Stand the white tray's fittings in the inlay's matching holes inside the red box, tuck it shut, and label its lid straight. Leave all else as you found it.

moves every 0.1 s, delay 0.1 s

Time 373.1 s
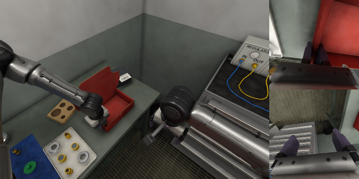C549 R531614300500600500420500560094e591576245 L460652325500600500564500577013e398552328

L500500500500500500497
hold
L500500500500500500497
hold
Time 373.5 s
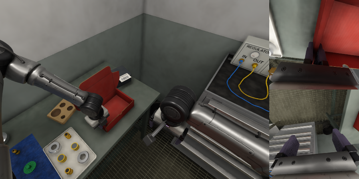C549 R531614300500600500420500560094e591576245 L460652325500600500564500577009e398552328

hold
L499492500500501500500
L496486500500504500500
L484487501500514500500
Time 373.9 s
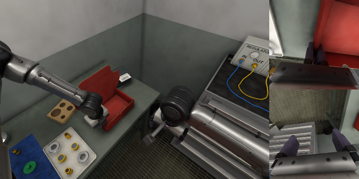C549 R531614300500600500420500560094e591576245 L459649325500600500566500575009e395551326

L471492502500524500500
L466496503500529500500
L469500504501529500500
L479508503501522500500
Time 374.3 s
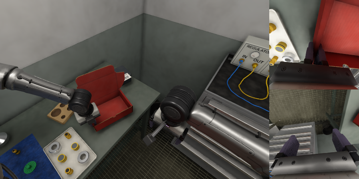C549 R531614300500600500420500560094e591576245 L446647326501600500589500545009e378556316

L489514502500513501500
L496512502500505501500
L500506501501501500521
L500503500
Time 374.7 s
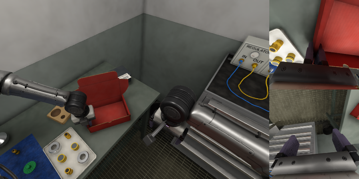C549 R531614300500600500420500560094e591576245 L443652326500600500594500534009e378558316

hold
hold
L500500501
hold
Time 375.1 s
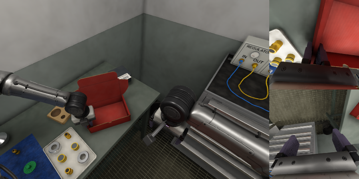C549 R531614300500600500420500560094e591576245 L443652326500600500594500534024e378558316

hold
hold
hold
L500495500
L500489500
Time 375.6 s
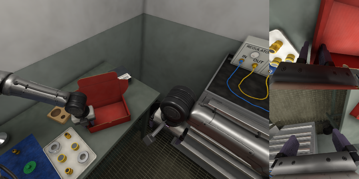C549 R531614300500600500420500560094e591576245 L443651327500600500594500534030e377558315

L500481499
L500475499
L500478500
L499485500
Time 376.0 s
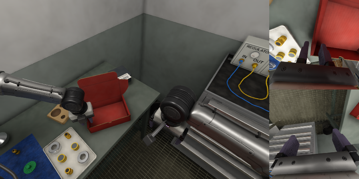C549 R531614300500600500420500560094e591576245 L443642326500600500594500534030e374556312

L499493500
L500498500
hold
hold
L500499500
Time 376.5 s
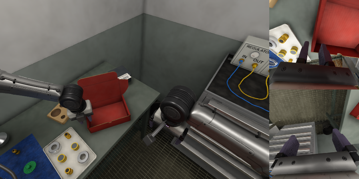C549 R531614300500600500420500560094e591576245 L443641326500600500594500534030e374554311

R500496500e500496500 L500496500e500496500
R500489500e500489500 L500490500e500490500
R500482500e500482500 L500482501e500483500
R500476500e500478500 L500476501e500477499
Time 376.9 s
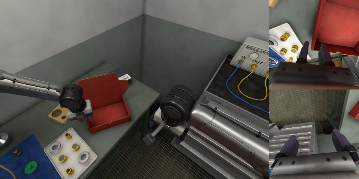C549 R531613300500600500420500560094e591575246 L443640326500600500594500534030e374554311

R500476500e500478500 L500476500e500476499
R500479500e500480500 L500479500e500479500
R500479500e500479500 L500479500e500479500
R500479500e500479500 L500479500e500479500
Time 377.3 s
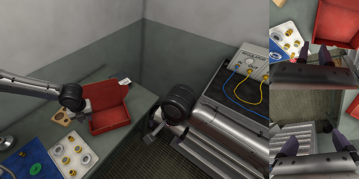C549 R531612300500600500420500560094e591575246 L443639326500600500594500534030e374553311

R500481500e500480500 L500480500e500480500
R500481500e500481500 L500480500e500480500
R500480500e500481500 L500480500e500480500
R500480500e500480500 L500481500e500481500
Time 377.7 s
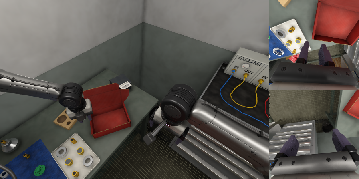C549 R531612300500600500420500560094e591575246 L443639326500600500594500534030e374552311

R500483500e500482500 L500483500e500483500
R500486500e500484500 L500486500e500486501
R500492500e500489500 L500491500e500491502
hold
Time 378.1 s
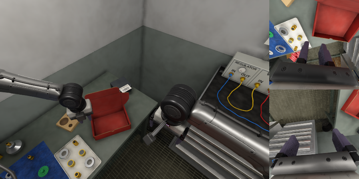C549 R531614300500600500420500560094e591576245 L443640326500600500594500534030e374554311

hold
hold
R500498500 L500499500
R500499500500500500460 L500500500500500500540
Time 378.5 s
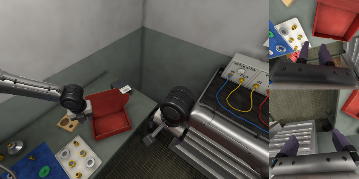C549 R531614300500600500420500560094e591576245 L443641326500600500594500534030e373555311

R505501500500497500460 L497501501500503500540
R512504500500492500460 L493502503500508500540
R524510500500484500460 L487504506500517500540
R537515499500476500460 L479507509500526500540
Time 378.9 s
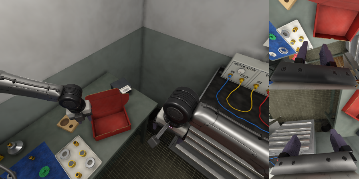C549 R536617300500600500413500550074e594577243 L440642328500600500598500522045e373552310

R546518499500470500460 L475508511500532500540
R549520499500468500465 L473509511500534500540
R549520499500467500500 L472509511500534501500
R549520499500467500500 L472509512500534501500
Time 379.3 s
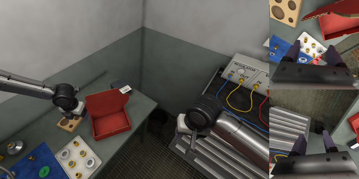C549 R557625300500600500400500506038e603581233 L429646332500600500596500473081e374544308

R549520499500467500500e516504478 L473509512500535500500
R549520499500467500500e514502480 L473509512500535500500
R550519499500467500500 L473509512500535500500
R550520499500466500500 L473509512500535500500
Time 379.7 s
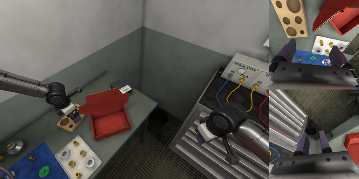C549 R578633300499600500409499459030e609582224 L417650338500600500571500429094e374540307

R549520499501466499500 L474511512500535501500
R549520499501467499500 L477513512500534501500
R549520499500468500500 L483518512500534500500
R547519499500468500500 L489523513500535500500
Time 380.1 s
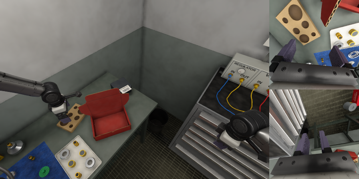C549 R599642299500600500439500420030e612585219 L407656343500600500527500404094e372545307

R538515499500473500500 L492526513500535500500
R527511499500481500500e500500499 L494527513501535500500
R514506500500490499500 L494527513501535500500
R506502501501496499500 L494527514500534500500
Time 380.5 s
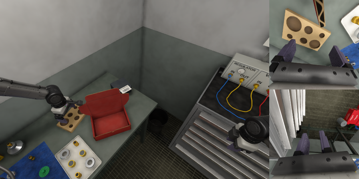C549 R612647299500600499465499406030e612587218 L404667349500600500475500403094e369560308

L493527514500534500500
L493526513501533500500
L495522510501528500500
L497515508501520500500
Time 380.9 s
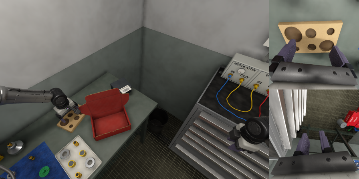C549 R612647299500600500466500406030e612587218 L402678354500600500434500425094e367576306

L499508505500511501500
L499503502500504501500
hold
hold
